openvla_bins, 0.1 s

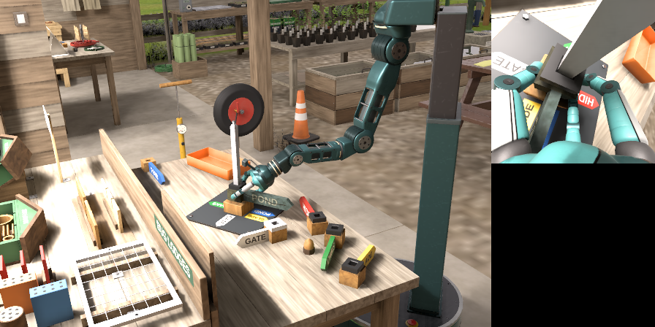R -8 99 1914, -62 45 64, 54 -35 77, 47, tips 0 -60 155, 15 9 154, -16 9 155. Base. Camera 892, -5 -93 -38

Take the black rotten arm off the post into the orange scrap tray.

127 117 123 128 128 128 56 128 128 128 133 131 130 128 128 128 128 128 128
